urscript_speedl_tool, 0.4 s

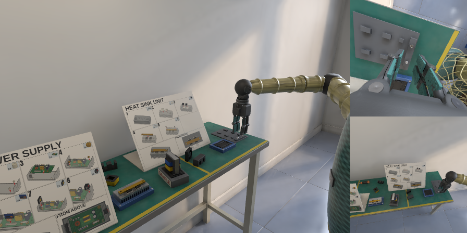R 339 503 1191, -1 100 0, 65 0 -76, 35. Base. Camera 566, -1 33 94, 100 2 0

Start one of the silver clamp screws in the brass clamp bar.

speedl(in_tool([-0.002, -0.001, 0.019, 0.01, 0.02, 0.00]), a=5)
rq_move(211)
set_base([0.000, 0.000, 0.000])
